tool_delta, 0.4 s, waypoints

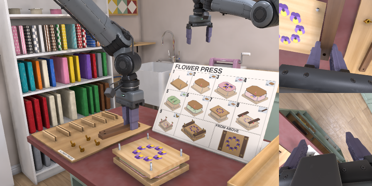R 291 87 1291, -1 99 16, 97 -3 24, 94. L -43 323 804, -1 100 0, -64 -1 77, 25. Base. Camera 1286, -1 26 97, 100 4 0

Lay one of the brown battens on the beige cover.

R500500500500500500500 L514466508501499504476 B500500500
